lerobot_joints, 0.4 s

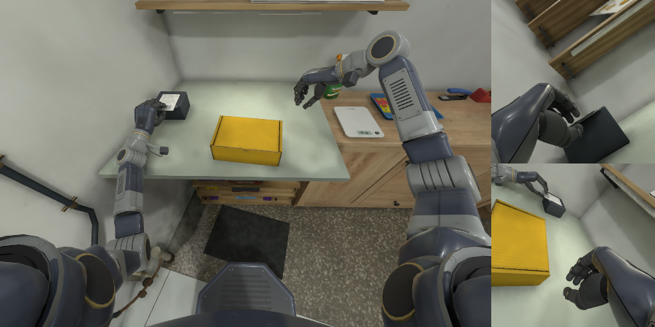R joints 37 77 -51 67 86 -79 -32, 623 -177 163, 10 14 -98, 59 79 17, 10, tips 15 34 124, 21 59 125, 4 60 125, -12 60 121, -28 62 109. L joints 40 31 -24 65 130 -30 -115, 693 347 78, 93 -13 -34, -34 7 -94, 10, tips 16 -33 124, 21 -59 125, 4 -56 125, -13 -54 122, -27 -58 109. Torso joints 504. Base. Camera 108 2 506, 60 1 -80, 2 -100 0
{"right_j1.pos": 37.4, "right_j2.pos": 77.4, "right_j3.pos": -51.2, "right_j4.pos": 66.9, "right_j5.pos": 86.1, "right_j6.pos": -78.7, "right_j7.pos": -32.0, "right_grip.pos": 11, "right_thumb_x.pos": 15.2, "right_thumb_y.pos": 34.0, "right_thumb_z.pos": 124.4, "right_index_x.pos": 20.7, "right_index_y.pos": 59.0, "right_index_z.pos": 125.3, "right_middle_x.pos": 3.7, "right_middle_y.pos": 59.5, "right_middle_z.pos": 125.3, "right_ring_x.pos": -12.4, "right_ring_y.pos": 60.0, "right_ring_z.pos": 121.2, "right_little_x.pos": -28.1, "right_little_y.pos": 61.7, "right_little_z.pos": 109.4, "left_j1.pos": 40.5, "left_j2.pos": 30.6, "left_j3.pos": -24.0, "left_j4.pos": 65.2, "left_j5.pos": 130.4, "left_j6.pos": -30.4, "left_j7.pos": -114.7, "left_grip.pos": 11, "left_thumb_x.pos": 15.5, "left_thumb_y.pos": -32.8, "left_thumb_z.pos": 124.2, "left_index_x.pos": 20.9, "left_index_y.pos": -59.5, "left_index_z.pos": 125.1, "left_middle_x.pos": 3.9, "left_middle_y.pos": -56.2, "left_middle_z.pos": 125.4, "left_ring_x.pos": -12.6, "left_ring_y.pos": -54.0, "left_ring_z.pos": 121.7, "left_little_x.pos": -27.5, "left_little_y.pos": -58.0, "left_little_z.pos": 109.5, "t1.pos": 503.7, "forward.pos": 0.0, "left.pos": 0.0, "turn_left.pos": 0.0}

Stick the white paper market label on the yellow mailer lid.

{"right_j1.pos": 37.3, "right_j2.pos": 77.5, "right_j3.pos": -51.2, "right_j4.pos": 66.8, "right_j5.pos": 86.1, "right_j6.pos": -78.7, "right_j7.pos": -32.1, "right_grip.pos": 11, "right_thumb_x.pos": 15.2, "right_thumb_y.pos": 33.7, "right_thumb_z.pos": 124.5, "right_index_x.pos": 21.2, "right_index_y.pos": 59.1, "right_index_z.pos": 125.3, "right_middle_x.pos": 3.7, "right_middle_y.pos": 59.7, "right_middle_z.pos": 125.4, "right_ring_x.pos": -12.4, "right_ring_y.pos": 59.8, "right_ring_z.pos": 121.1, "right_little_x.pos": -28.0, "right_little_y.pos": 62.3, "right_little_z.pos": 109.4, "left_j1.pos": 40.5, "left_j2.pos": 30.5, "left_j3.pos": -23.9, "left_j4.pos": 65.3, "left_j5.pos": 130.3, "left_j6.pos": -30.4, "left_j7.pos": -114.7, "left_grip.pos": 0, "left_thumb_x.pos": 15.1, "left_thumb_y.pos": -39.2, "left_thumb_z.pos": 124.2, "left_index_x.pos": 20.9, "left_index_y.pos": -52.5, "left_index_z.pos": 125.2, "left_middle_x.pos": 3.9, "left_middle_y.pos": -51.2, "left_middle_z.pos": 125.4, "left_ring_x.pos": -12.6, "left_ring_y.pos": -51.3, "left_ring_z.pos": 121.4, "left_little_x.pos": -27.5, "left_little_y.pos": -53.0, "left_little_z.pos": 109.4, "t1.pos": 503.7, "forward.pos": 0.2, "left.pos": 0.0, "turn_left.pos": 0.0}
